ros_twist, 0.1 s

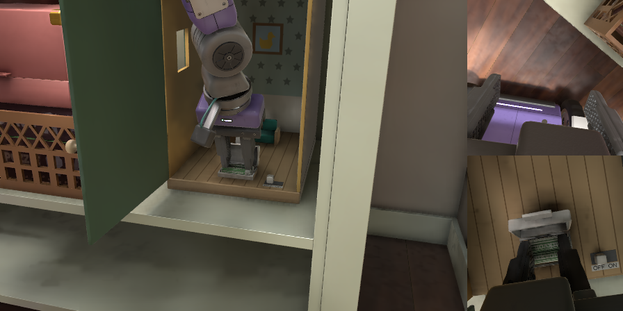R 386 -603 50, 39 -19 -90, -42 -91 1, 28. L 426 -52 230, 0 0 -100, 0 -100 0, 94. Camera -323 -456 338, 91 -18 -36, -19 -98 1

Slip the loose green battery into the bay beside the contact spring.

right_twist: {linear: {x: -0.010, y: -0.017, z: 0.100}, angular: {x: 0.02, y: 0.01, z: -0.01}}
right_gripper: {position: 0.031}
left_twist: {linear: {x: 0.000, y: 0.000, z: 0.000}, angular: {x: 0.00, y: 0.00, z: 0.00}}
left_gripper: {position: 0.094}
